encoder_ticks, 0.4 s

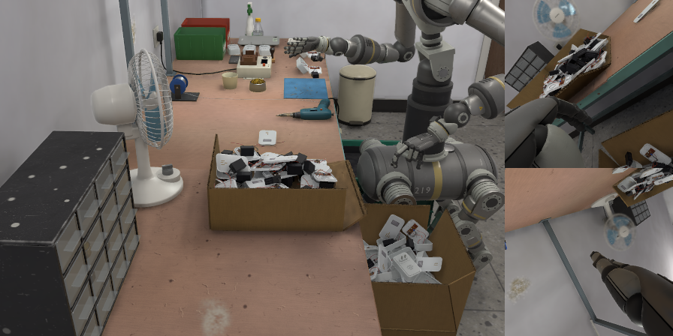R joints -3 18 -8 123 -28 -3 -67, 547 -189 981, 86 -36 36, 42 90 -13, 25, tips 47 87 62, 23 122 80, 4 129 86, -15 122 82, -33 103 72. L joints -53 28 31 118 32 -13 12, 259 462 770, 24 9 -97, -94 -22 -25, 74, tips 13 4 104, 20 -82 105, 5 -82 105, -8 -34 55, -18 -33 50. Torso joints 236. Camera 791 1845 1533, -4 -88 -48, -100 5 -1
2012,2249,1951,3448,1734,2017,1287,25,47,87,62,23,122,80,4,129,86,-15,122,82,-33,103,72,1448,2365,2396,3389,2417,1897,2179,74,13,4,104,20,-82,105,5,-82,105,-8,-34,55,-18,-33,50,236

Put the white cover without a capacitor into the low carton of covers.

2012,2250,1951,3448,1735,2016,1287,25,47,88,63,23,122,80,4,128,86,-15,122,82,-33,103,72,1530,2382,2405,3508,2399,1735,2213,73,13,4,104,20,-82,105,5,-83,105,-8,-34,55,-18,-33,50,236
